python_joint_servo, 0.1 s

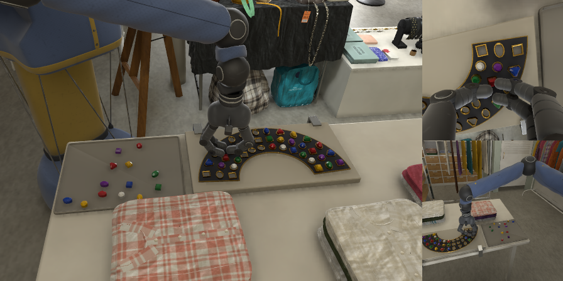R joints 108 10 -118 82 -68 21 -56, 853 39 24, -1 0 -100, -79 -62 0, 1, tips 0 -12 158, 15 13 160, -15 10 160. Torso joints 522. Base. Camera 1338 -530 725, -52 54 -66, 70 71 3
arm.servo_j([1.888, 0.167, -2.056, 1.429, -1.188, 0.370, -0.979])
arm.gripper.move(0.001)
arm.move_thumb(0.000, -0.012, 0.158)
arm.move_index(0.015, 0.013, 0.160)
arm.move_middle(-0.015, 0.010, 0.160)
torso.move(0.522)
base.move(0.000, 0.000, 0.000)

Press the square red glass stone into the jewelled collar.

arm.servo_j([1.886, 0.167, -2.056, 1.429, -1.187, 0.368, -0.978])
arm.gripper.move(0.000)
arm.move_thumb(0.000, -0.009, 0.159)
arm.move_index(0.015, 0.008, 0.160)
arm.move_middle(-0.015, 0.007, 0.160)
